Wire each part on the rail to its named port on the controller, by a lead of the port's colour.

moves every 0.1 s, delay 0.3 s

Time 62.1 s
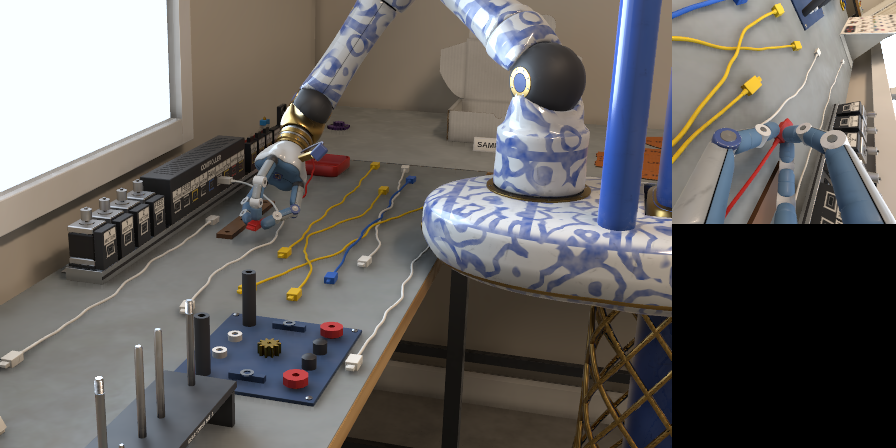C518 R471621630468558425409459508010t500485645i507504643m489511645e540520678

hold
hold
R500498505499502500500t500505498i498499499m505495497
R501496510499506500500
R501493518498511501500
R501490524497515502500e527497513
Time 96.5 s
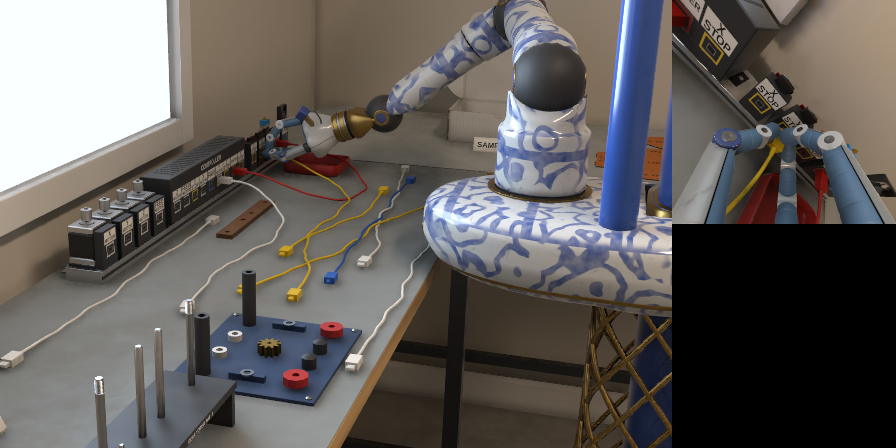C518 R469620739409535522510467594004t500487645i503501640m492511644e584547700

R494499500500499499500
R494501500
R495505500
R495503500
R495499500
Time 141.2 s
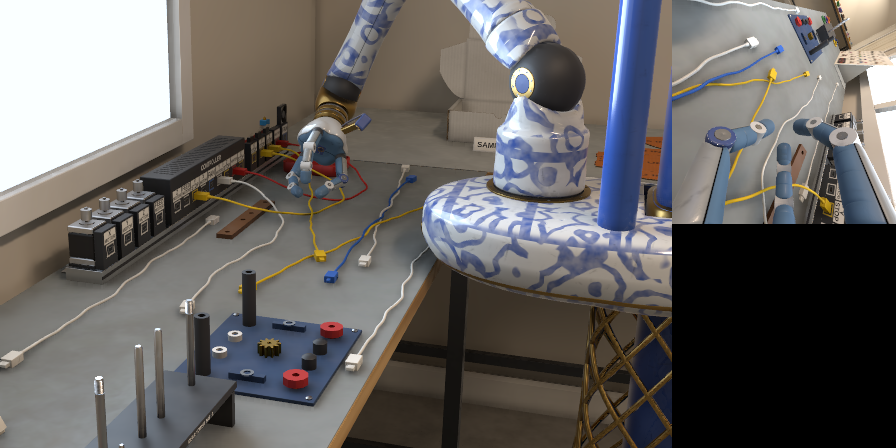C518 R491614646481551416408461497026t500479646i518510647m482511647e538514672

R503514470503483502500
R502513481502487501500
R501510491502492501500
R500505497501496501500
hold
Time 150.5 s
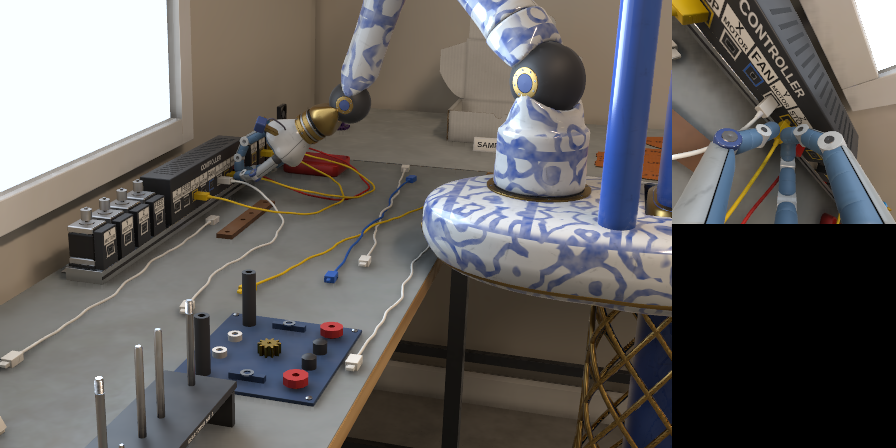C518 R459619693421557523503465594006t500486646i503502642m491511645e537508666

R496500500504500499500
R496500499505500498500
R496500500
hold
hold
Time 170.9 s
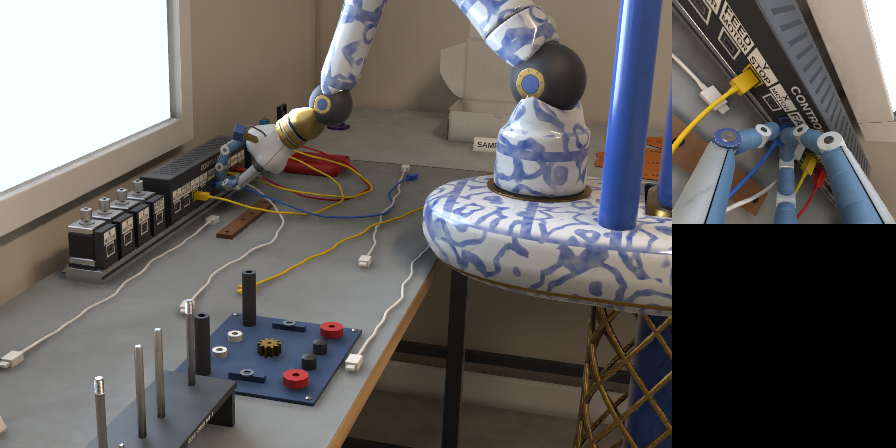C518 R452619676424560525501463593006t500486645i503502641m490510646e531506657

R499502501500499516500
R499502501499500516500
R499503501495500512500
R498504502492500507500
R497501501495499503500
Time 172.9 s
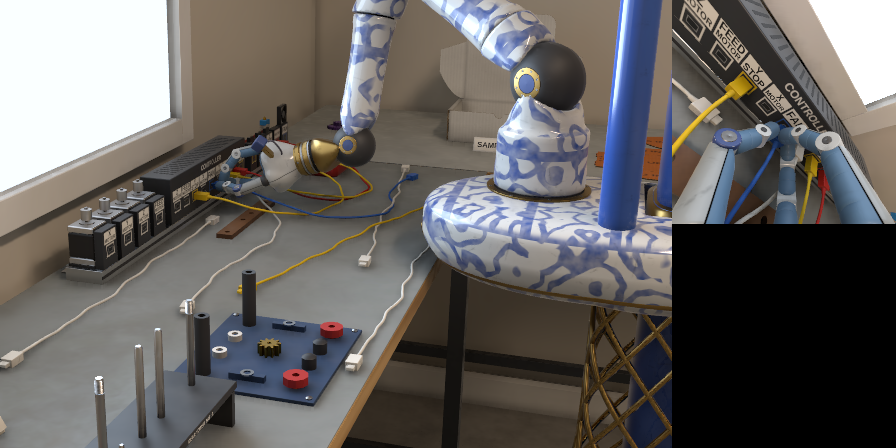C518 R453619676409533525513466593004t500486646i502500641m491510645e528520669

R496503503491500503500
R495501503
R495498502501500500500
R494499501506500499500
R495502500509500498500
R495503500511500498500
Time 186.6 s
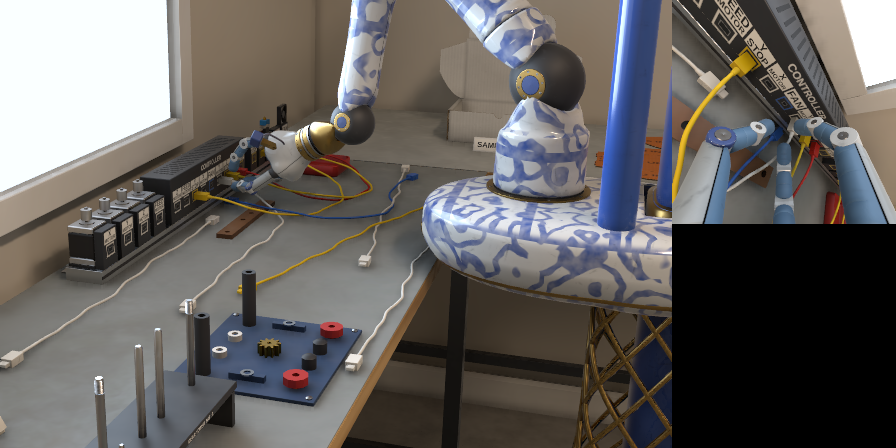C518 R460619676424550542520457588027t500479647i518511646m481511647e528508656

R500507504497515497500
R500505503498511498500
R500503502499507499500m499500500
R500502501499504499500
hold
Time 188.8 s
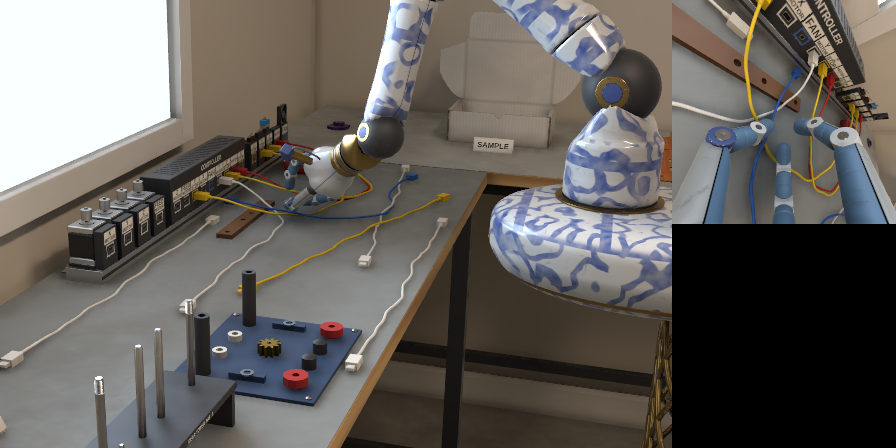C518 R484624667445558561545459580026t500479647i518511646m482510647e545510635

R499500501500496500500t500503500i498498500m504498500
R498501502499492499500t500505500i496497500m505497500
R497502504499488499500t500505500
R495502505499484498500t500501500i499500500m502499499
R495502504498481498500t500508496i490495495m511494494
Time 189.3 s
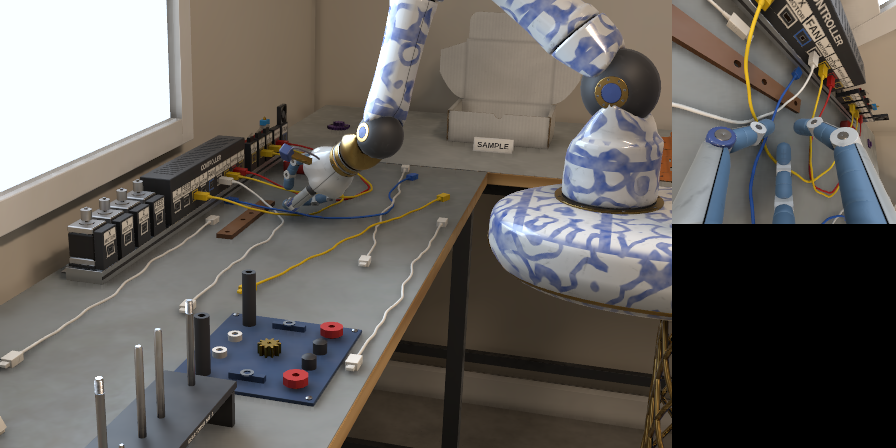C518 R484624667443558558542459581023t500481647i518510646m483509647e546510636

R495502504498482498500t500501500i498499500m501500500
R496504504499485498500t500505498i494496497m506497497
R497506503499489499500t500509496i488493493m512494493
R499508501499494499500t500498502i502501502m497502502
R500510500t500495503
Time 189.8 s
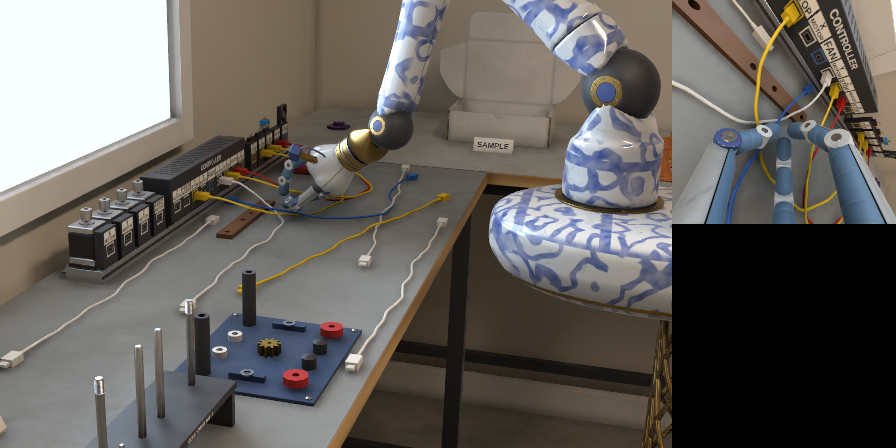C518 R481625669431561539516460590008t500487645i511506645m491505645e552510646

R500508500
R500506501
hold
R500502501500500500500
Rt500497501m499500500
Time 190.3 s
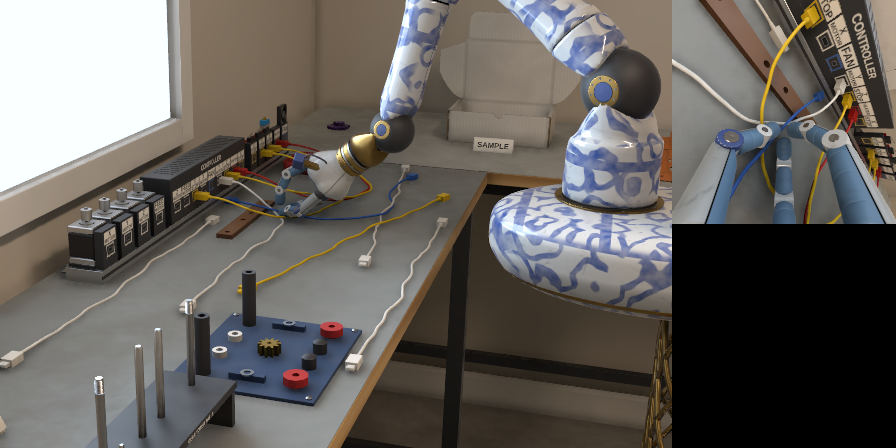C518 R481629669429562533509461592012t500486646i512507647m488507646e552513649

hold
Rt500501501i497499500m502498500
Rt500503501i495497500m504497500
Rt500504501
Rt500504501i495497500m504497500
Rt500504501i495497500m504497500
Rt500505500i495497500m505497500
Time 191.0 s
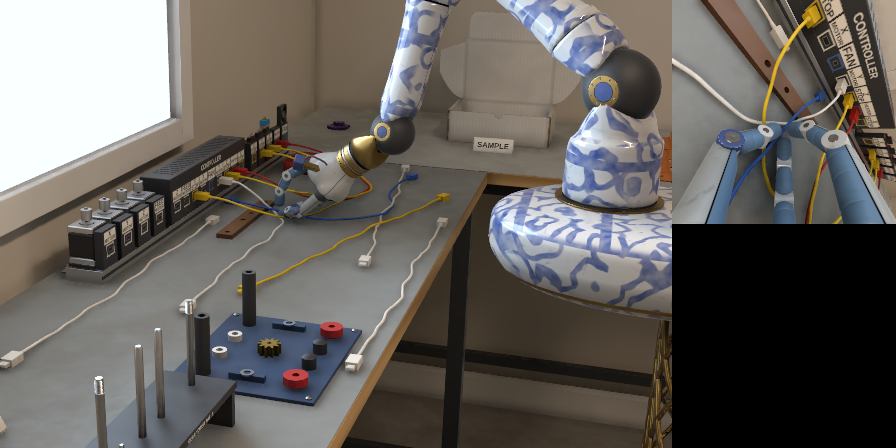C518 R481629669429562533508461592006t500490646i510506647m490506647e552513649

R500501500t500506499i494497499m506496499
Rt500507499i493496499m507495499
Rt500504498i495497497m505496497
Rt500509495i489493493m511492493
Rt500514493i483489489m517489489
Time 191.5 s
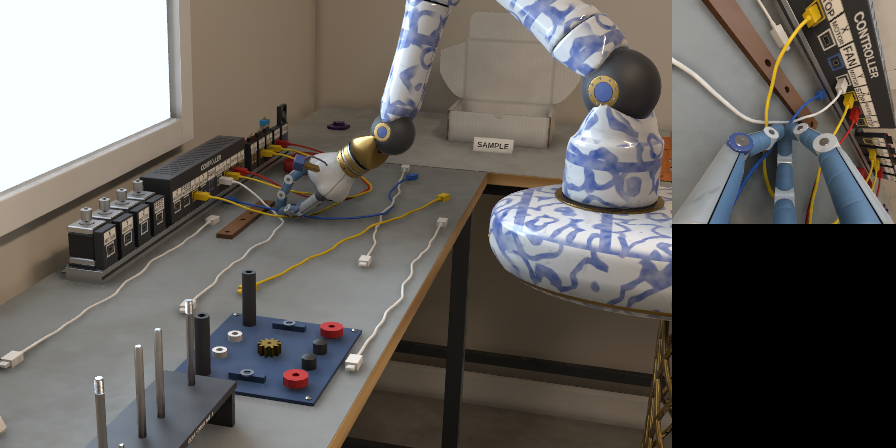C518 R481629669429562533508461592000t500493648i506504649m492506649e552513649

R500501501t500516491i481488487m519488487
Rt500516492m519488488
Rt500515492
Ri482488488
hold
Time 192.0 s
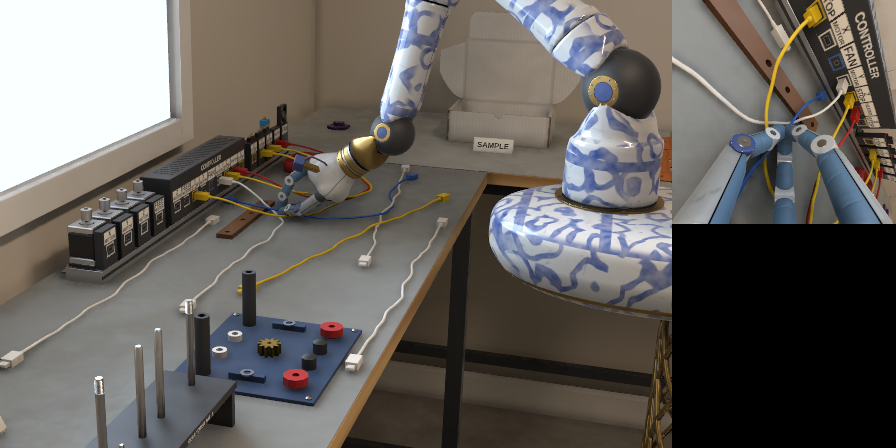C518 R481630669429562533509461592000t500494648i504504648m494505649e552513649

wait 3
R500499501
R500497500
R500493500500499500500t500514493i484489489m517489489
R500490499t500510495i488492493m512492493
R500487498500499500500t500509496i490492494m511493494
R499484496500499500500
R499482495500499500500
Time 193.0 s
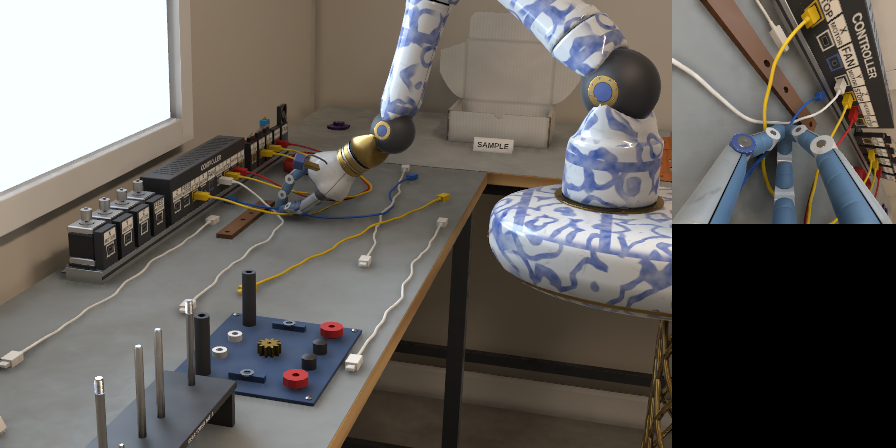C518 R481628669429562533508461592000t500494648i504504649m494505649e553512649

R500481493500499500500m511493493
R499480492500499500500
R499480492500498500500
R500481493500498500500
R500481493500498500500
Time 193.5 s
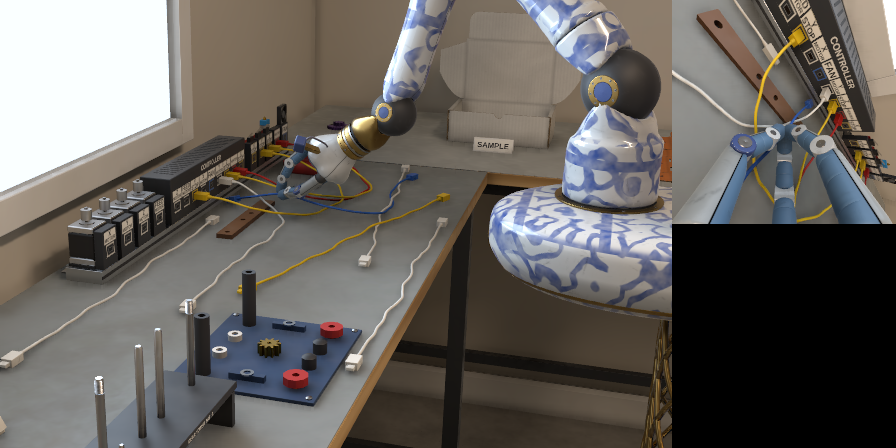C518 R481620667428562532506461592000t500494649i505504649m493505649e557506645

R501480492500496500500
R503480491500494500500
R505481491500491500500
R505481490500490500500
R505480490500489500500t500510495i489492493m512492493
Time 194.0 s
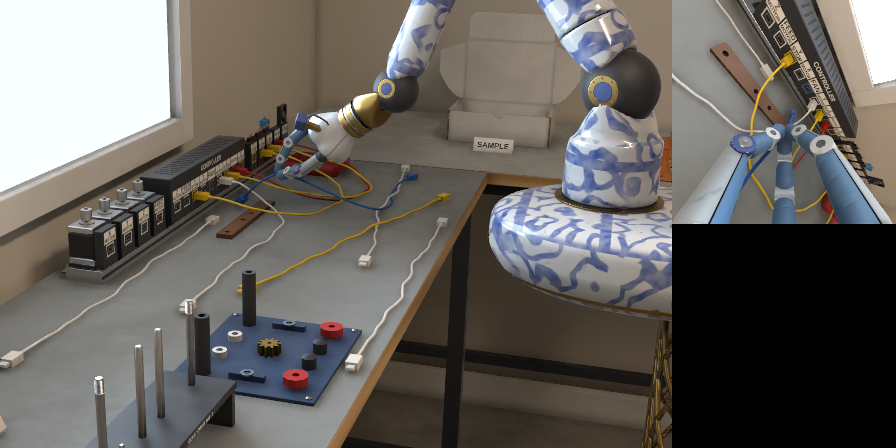C518 R480610662427562529502461592000t500494649i505504649m493505649e563498640

R506480490499489500500t500509495i489493493m511493493
R506481490499490500500t500511494i488492492m513492492
R505483491500491500500t500512494i487491491m514491491
R503487493500493500500t500513493i485490490m515490490
R503492496500495500500t500512494i487491491m514491491
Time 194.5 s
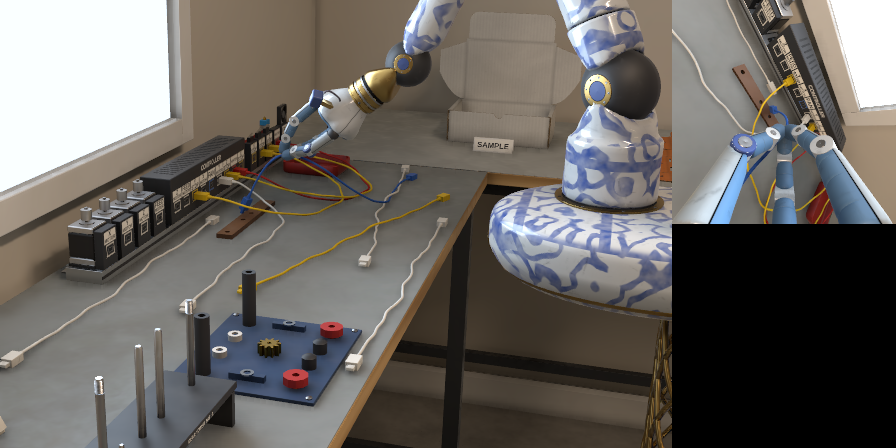C518 R483599657423562516487461591000t500494648i504504649m493505649e574492640

R501496498t500509496i490493494m511493494
hold
hold
Rt500509495
hold
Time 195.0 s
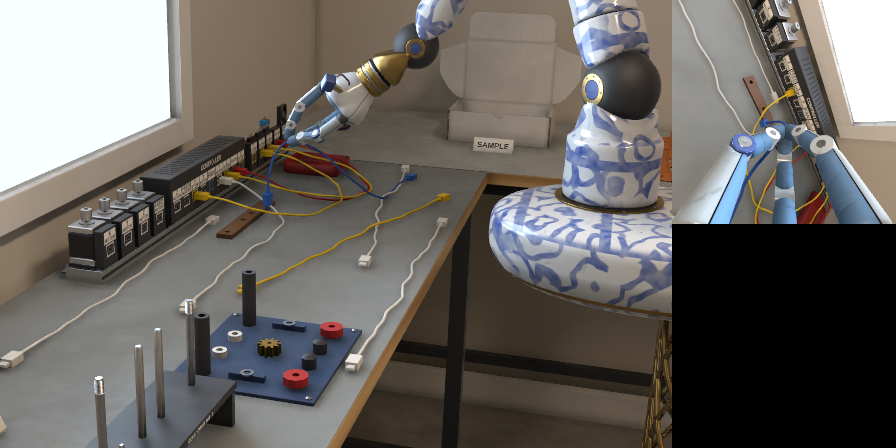C518 R485594654422562508477461589000t500494648i504504649m493505649e581489640

hold
R501500497500497502500m511493493
R503500494500494503500
R505500490500489504500
R505501486499485504500
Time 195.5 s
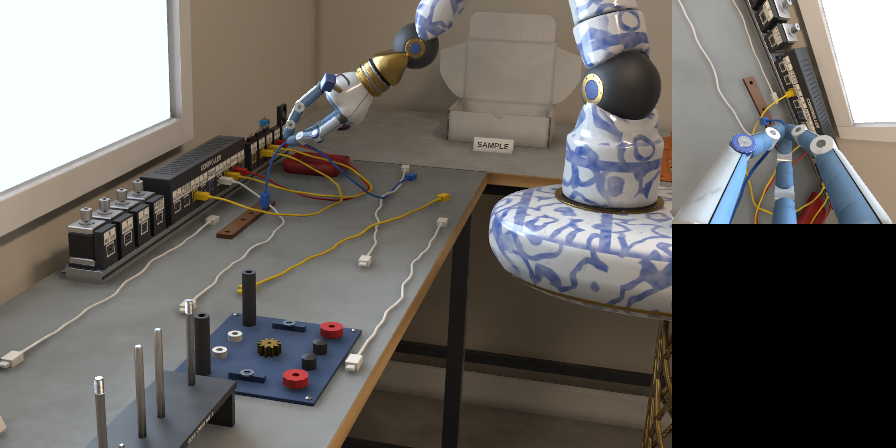C518 R485594653422562507477461589000t500494648i504504649m493504649e581489640

R506501484499481504500t500510495i489492493m512492493
R507502483499480504500t500511495i487491492m513492492
R507502482499480504500t500513494i486490491m515491491
R506501482498480504500t500514493i485490490m516490490e525534544
R506501483498480504500t500514492i483489488m518489488e518531535
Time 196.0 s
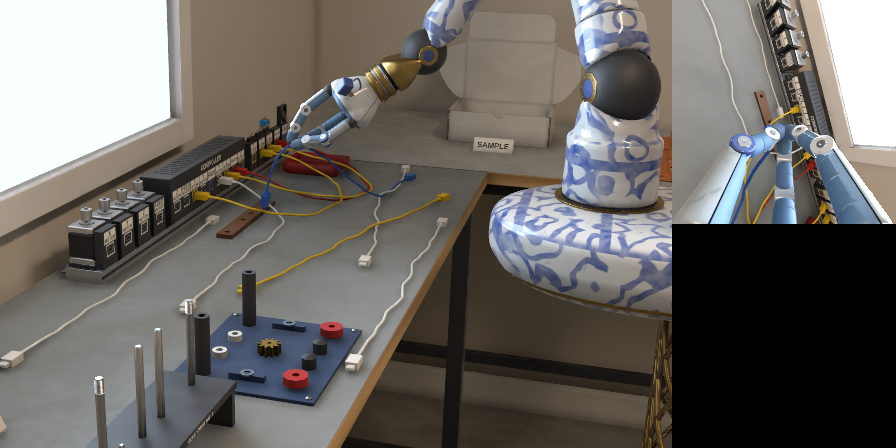C518 R487594646419557487459459581000t500494648i504504649m493504649e590496655

R506502484498481504500t500515491i482488487m519488487e503517517
R505505485499483503500e490506504
R505508487499486502500t500512494i486490491m515491491e486503500
R505512493499491501500t500509496i490492494m511493494e490508505
R504515498499495500500e495513510
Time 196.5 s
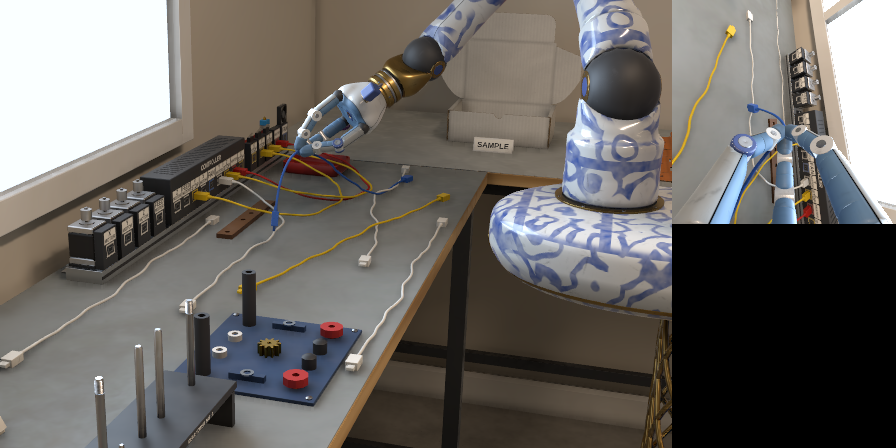C518 R490594638423551462438457566000t500494648i504504649m494505649e597506668

R503517501e497515512
R503518502
R505517504
R507517505
R509518507501500499500
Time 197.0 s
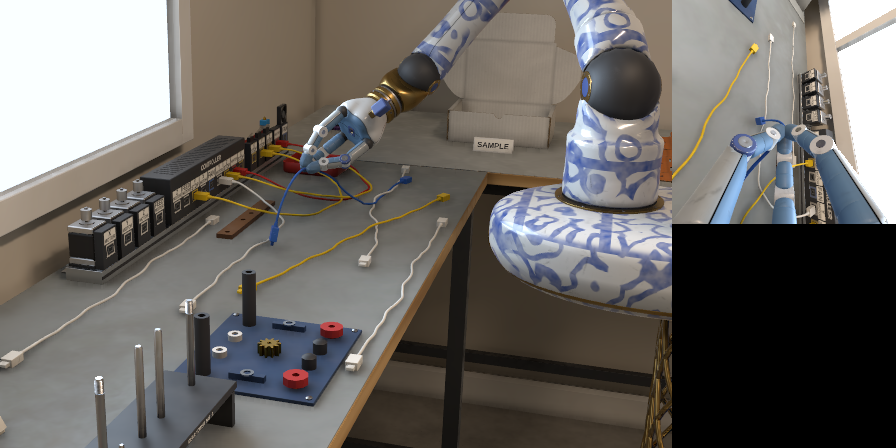C518 R492601634429549450430457557000t500494649i505504649m493505649e593511671

R510518508
R511518509501500499500
R512518510501500499500
R512517510501500498500
R512515510502500498500e505506504
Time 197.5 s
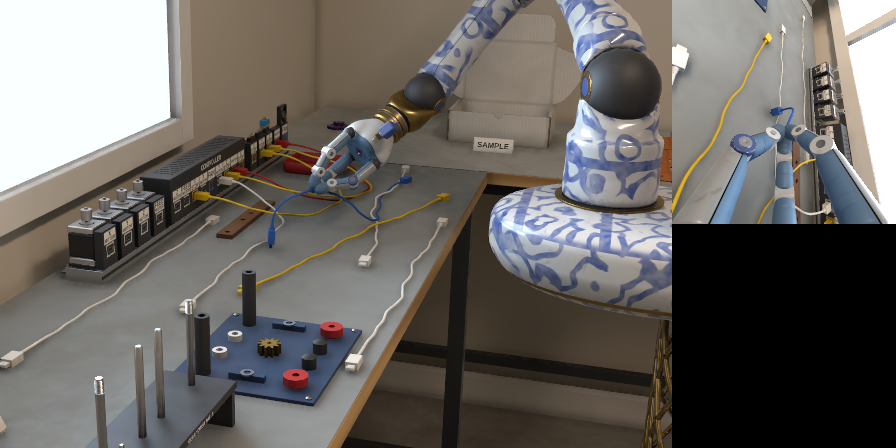C518 R496610637429550450430457557000t500494649i505504649m493505649e593518676

R512514510502500498500
R513513510502500498500
R513513510502500497500
R513513510
R512513510501500497500
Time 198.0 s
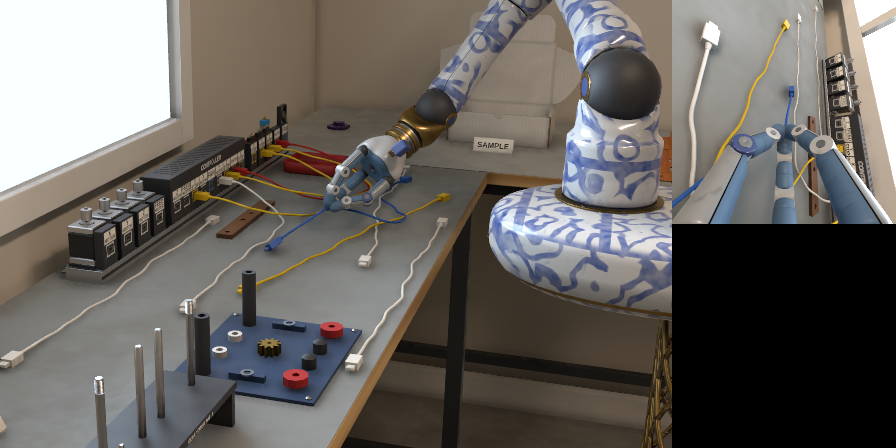C518 R502619642430552451429457556000t500494649i505504649m493505649e596522678

R511511509502500497500
R508508507
R506505505
hold
R501501501
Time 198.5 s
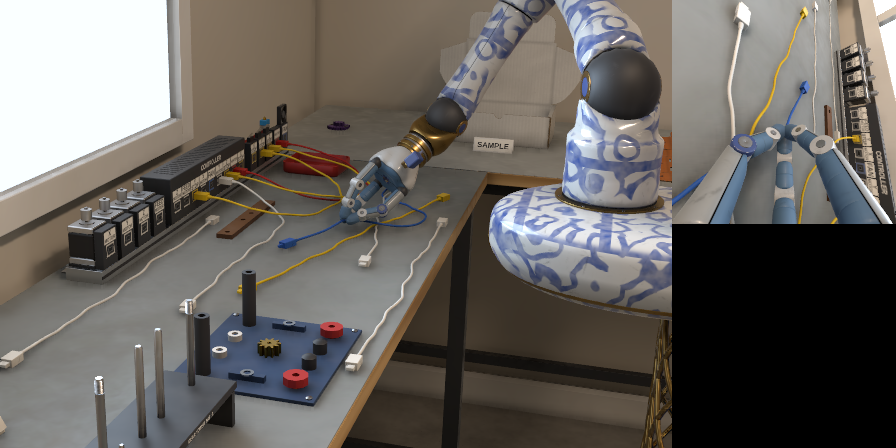C518 R509626647433557453427459554000t500494649i505504649m493505649e596522679

hold
R500500500
hold
hold
hold
Rt500507496i492494494m509494494
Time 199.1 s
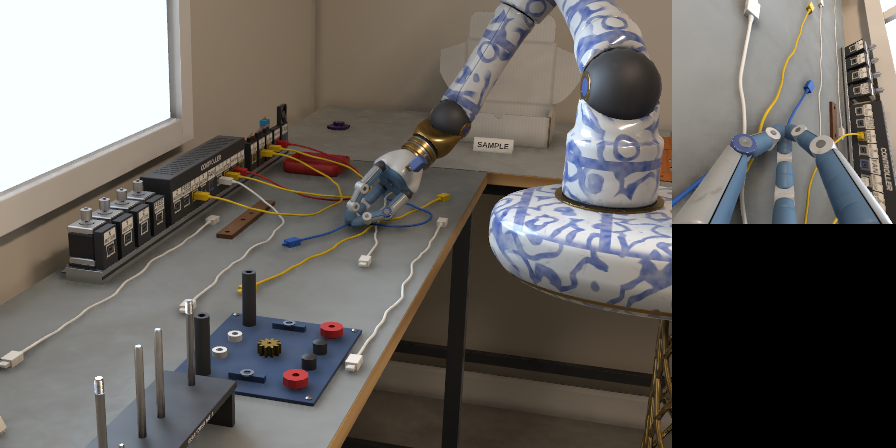C518 R511627648433558453427459554000t500494649i505504649m493505649e597523679

Rt500497497i501500496m500499496
Rt500488498i511505497m491504497
Rt500486498i513506498m489506498
Rt500487499m489506499
Rt500494500m494504500
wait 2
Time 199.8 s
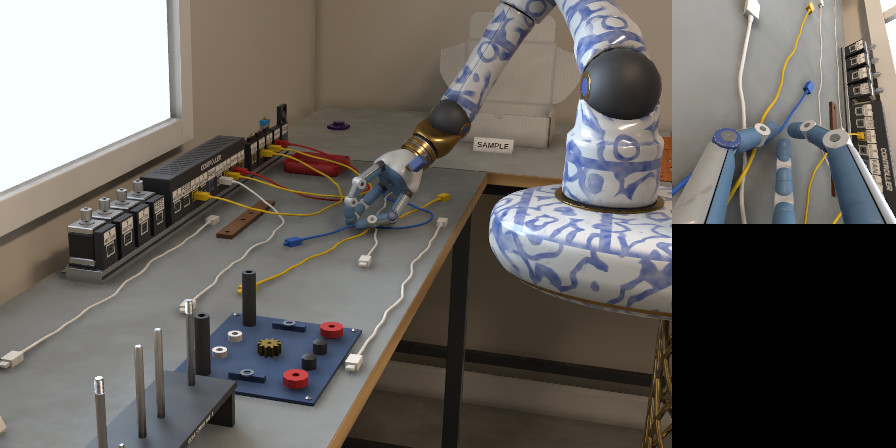C518 R511627648433558453427459554018t500482646i514508646m486508646e597523679

Rt500501500
hold
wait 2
R500498500
R500496500
R498492499500498500500
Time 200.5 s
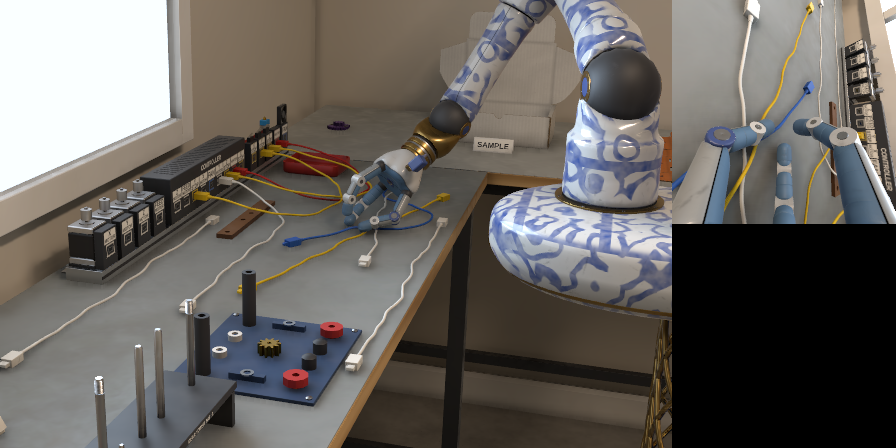C518 R511627648433558453427459554026t500479646i518510646m482511646e597523679

R496489497500497500500
R491490493500497500500e491493494
R484493488500497500500e488499497
R477497485500496500500e482504499
R473500482500496500500e477507499
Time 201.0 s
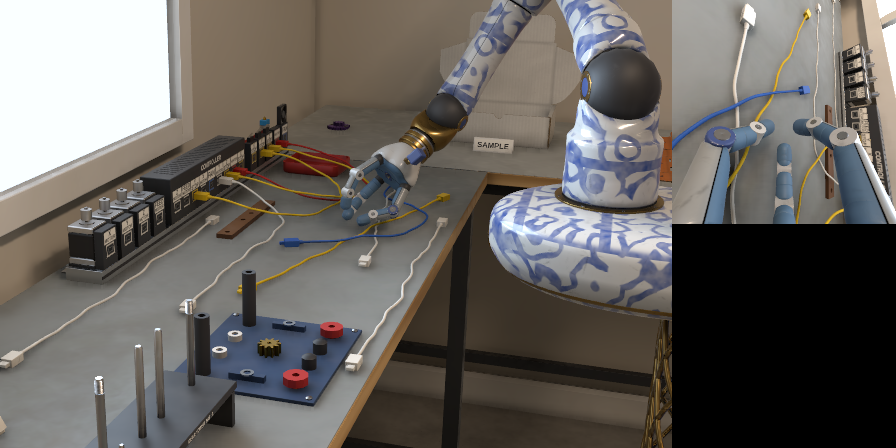C518 R510624647434558451425459552026t500479646i518510646m482511646e595519677

R473502481500497500500
R474501480500497500500
R478501484500497501500
R485501489
R492500494500499500500
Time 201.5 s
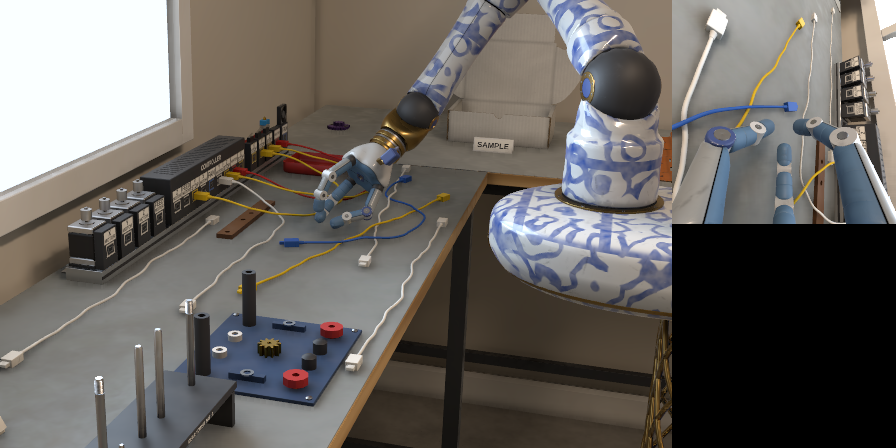C518 R497623639438558447422459547026t500479646i518510646m482511646e585521676

hold
R499499499500500500500
hold
hold
hold
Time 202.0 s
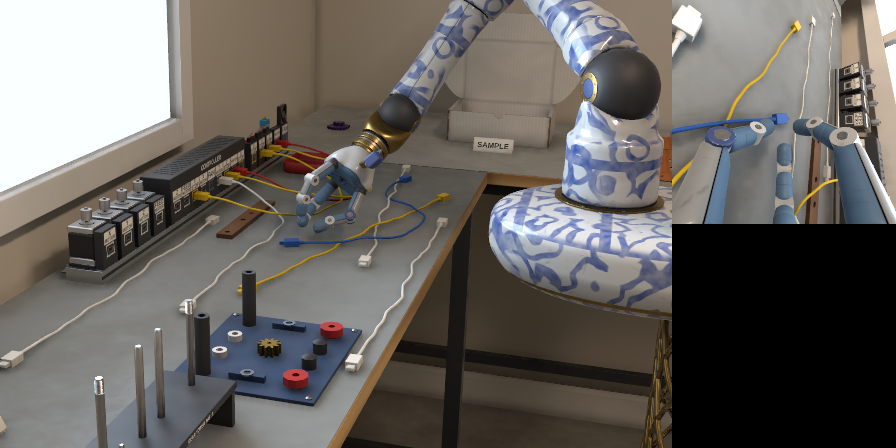C518 R491623635439558445421459545026t500479646i518510646m482511646e578522675

R501500500e496497496
Re487490488
R500500500e478485480
Re474483476
Re474485474
Re475488474
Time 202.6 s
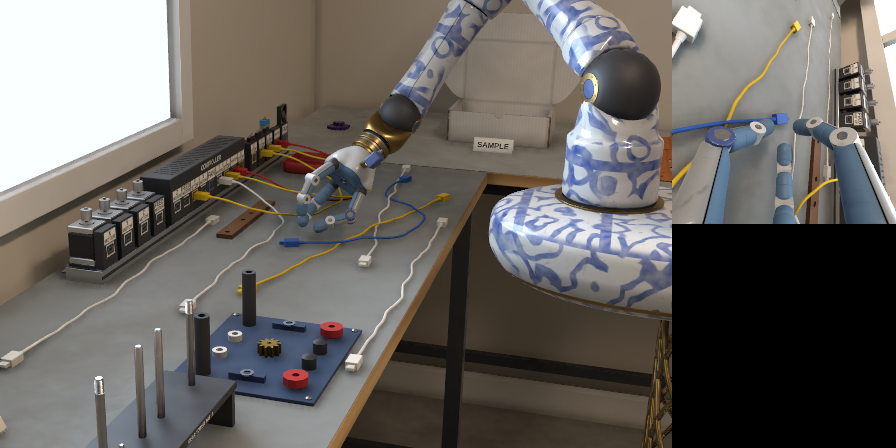C518 R492623635439557445421459545026t500479646i518510646m482511646e574519670

hold
Re493497493
R500500501
hold
hold
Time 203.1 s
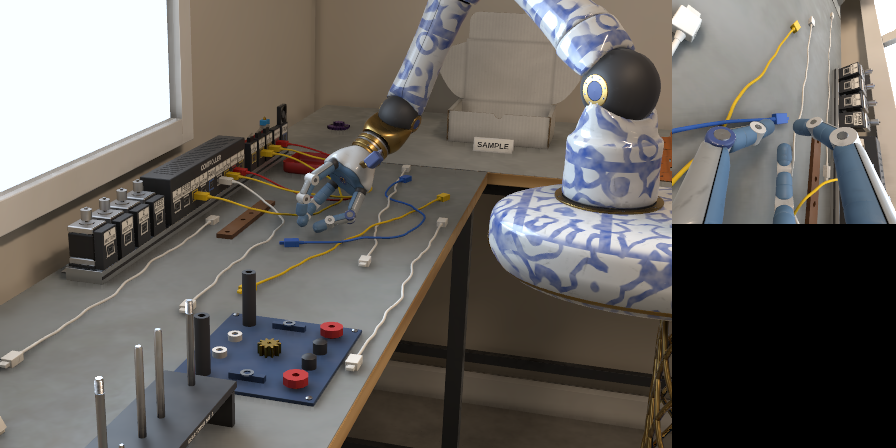C518 R491623635439557445421459545026t500479646i518510646m482511646e564514661

R501499499500503500500
R501499497500506501500
R502500495500511501500
R503500494500516500500
R505499492500519500500
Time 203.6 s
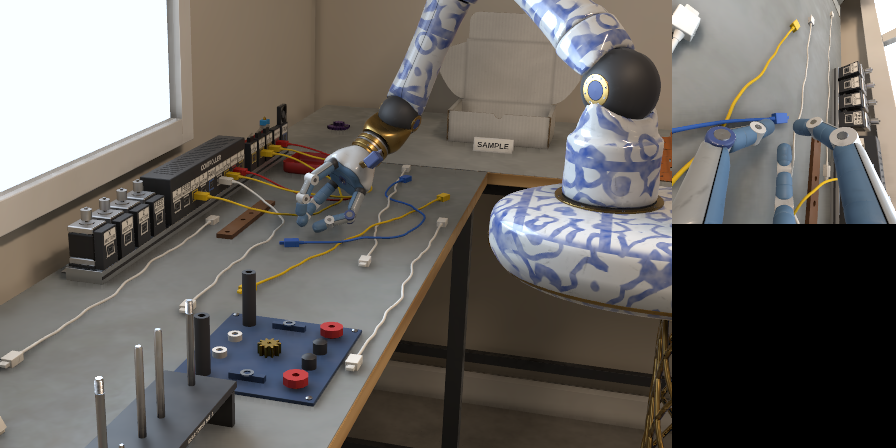C518 R491623635438557446421459547026t500479646i518510646m482511646e564513661

R505499492500520500500
R504501492500520500500
R503501493500520500500
R503500493500520500500
R504500494500519500500
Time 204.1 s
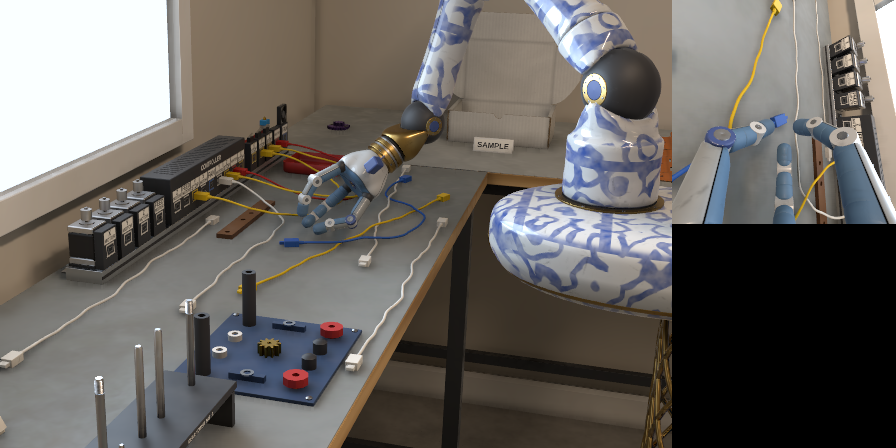C518 R493623632426557465437459566026t500479646i518510646m482511646e567511660

R503500496500515500500
R501500498500509500500
R500500499500505500500
hold
hold
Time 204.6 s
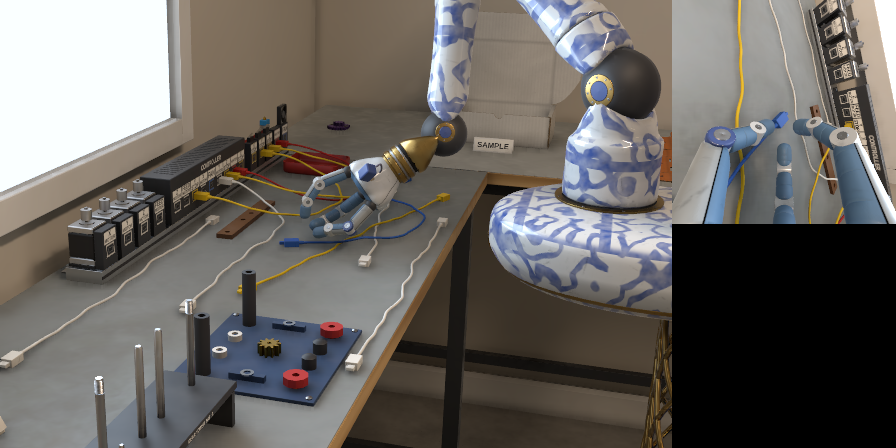C518 R494623629418557490462459583026t500479646i518510646m482511646e559509652

hold
hold
R495501499
R490503498
R485506498
R483508498
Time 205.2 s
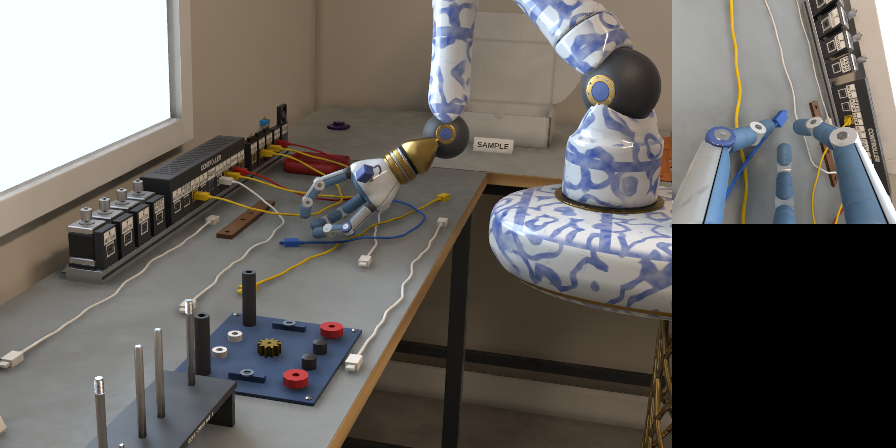C518 R494623629418557494465459584026t500479646i518510646m482511646e557509651

R487509499500501500500
R493510499
R497509500
R499507500
hold
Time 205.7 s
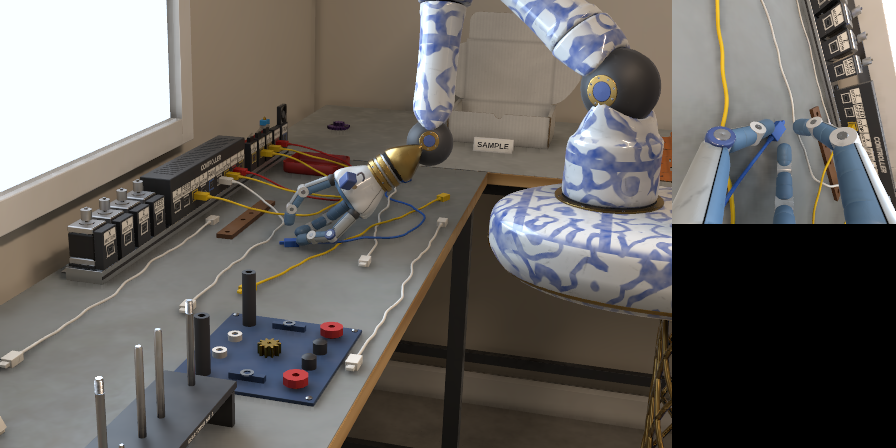C518 R487627628418557494465459584026t500479646i518510646m482511646e553513650

Rt500497502m499498501
hold
Rt500496502
Rt500499502i498499501m500497501
R500504502t500502501i496498500m503496500
R499505502t500499501i499499500m500498500
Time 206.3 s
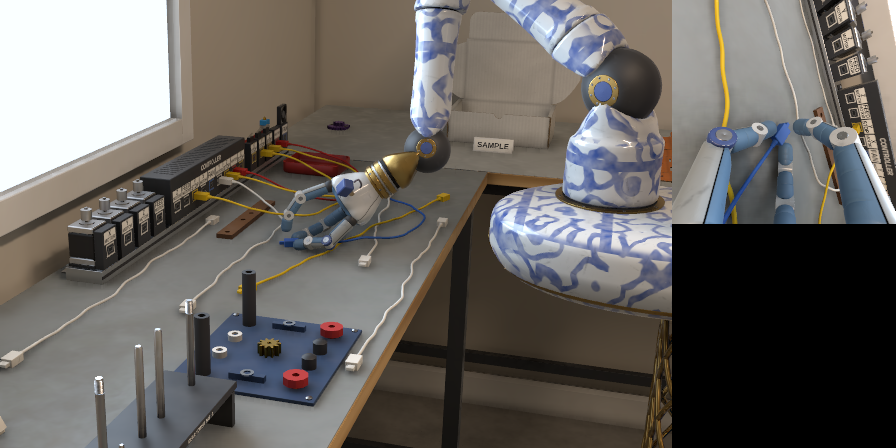C518 R486629628418557494466459585024t500482645i518510646m483512647e551515651

R499505501t500502499i494497497m505495497
R499505501t500504498i491495495m508492495
Rt500505498i490494495m510491495
R500503502m508491495
R500500502
R500496502
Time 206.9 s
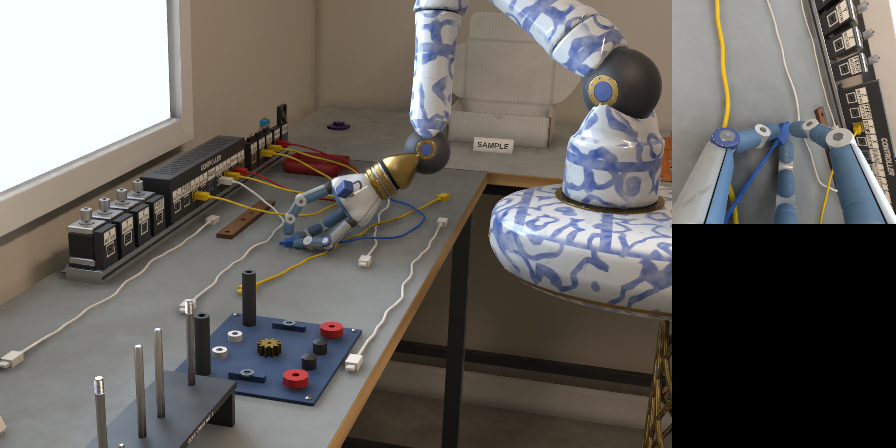C518 R486629628418557494466459585014t500486644i512507645m487511646e551516651

R500488501
R500480500t500504499i501501501m504492497
R501478500t500502499i505503502m500494499
R500480500t500501500i506504503m499495500
R500488500t500502499
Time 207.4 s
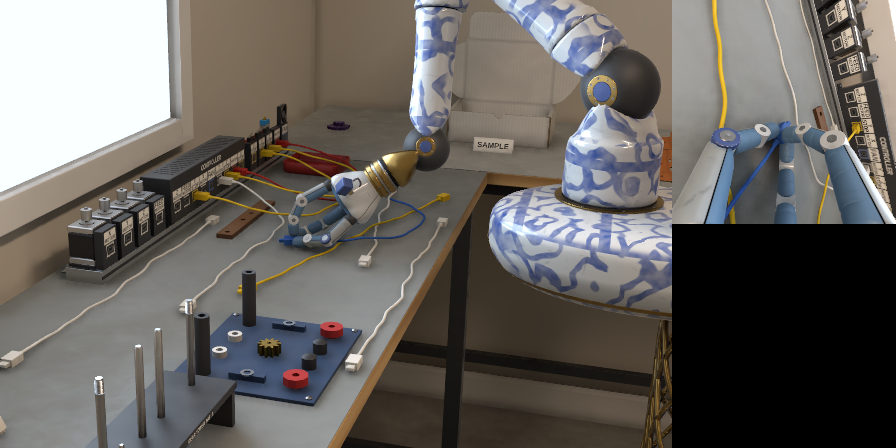C518 R486628628418557494466459585008t500485645i505503641m489510645e552514650

R500495499
R500499500
hold
hold
R497497505500501500500t500504498i498499499m505496497
